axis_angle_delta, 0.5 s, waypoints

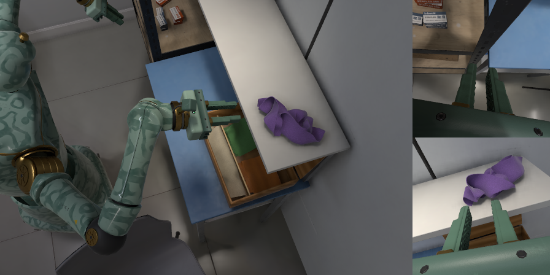R 666 -389 409, 94 -24 -25, -25 -97 0, 28. L 546 208 203, 55 -24 -80, -34 -94 5, 14. Base. Camera 437 -703 1144, 18 35 -92, 89 -45 0

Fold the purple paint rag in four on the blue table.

right position: 3.6 1.5 -0.5; rotation: -0.21 0.34 -0.92 1.6; gripper: 2.4
left position: 0.0 0.0 0.0
base: 0.0 0.0 0.0
